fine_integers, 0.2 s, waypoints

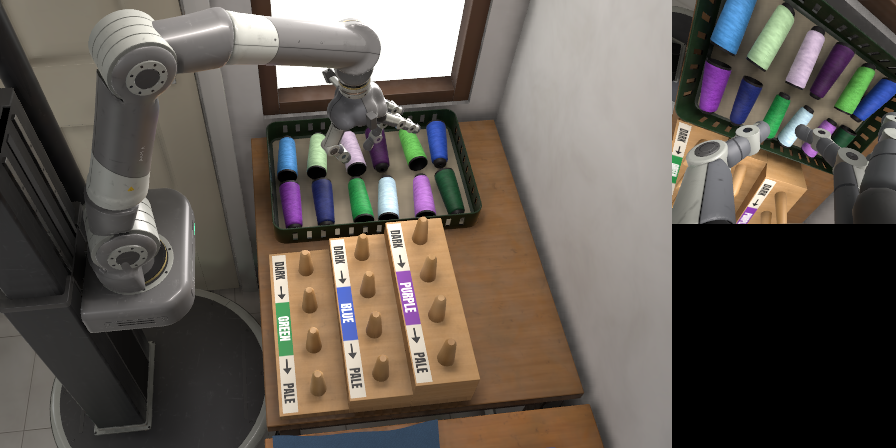R 519 192 161, 7 2 -100, 90 43 7, 33, tips 0 -31 175, 30 123 158, 0 25 176, -30 123 158. Base. Camera 360 -745 1243, 7 57 -82, 99 -11 1
51911,19222,16075,16575,26143,866,3294,0,-3117,17457,3034,12341,15811,0,2507,17613,-3034,12341,15811,0,0,0

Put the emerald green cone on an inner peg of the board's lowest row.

51939,19217,11764,19724,23608,999,4379,0,-3495,17551,3034,12461,15692,0,3222,17747,-3034,12461,15691,10,0,-1
